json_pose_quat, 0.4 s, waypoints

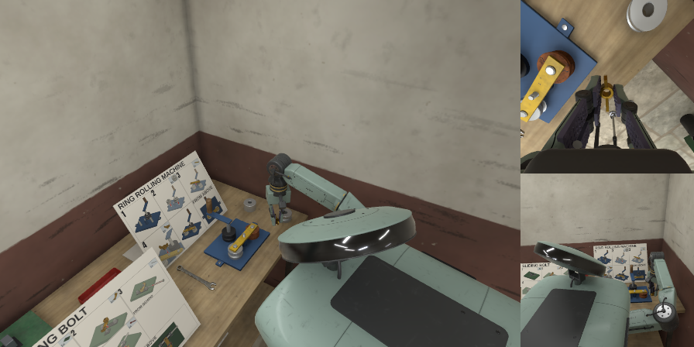R 562 -321 956, 0 0 -100, -62 -78 0, 17. Base. Camera -46 448 1843, 55 -61 -57, -74 -67 0
{"arm": {"position": [0.562, -0.321, 0.956], "rotation": [0.001, 0.944, -0.330, 0.002], "gripper": 0.017}, "base": [0.000, 0.000, 0.000]}

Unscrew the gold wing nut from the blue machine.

{"arm": {"position": [0.554, -0.342, 0.916], "rotation": [0.000, 0.918, -0.396, 0.002], "gripper": 0.000}}
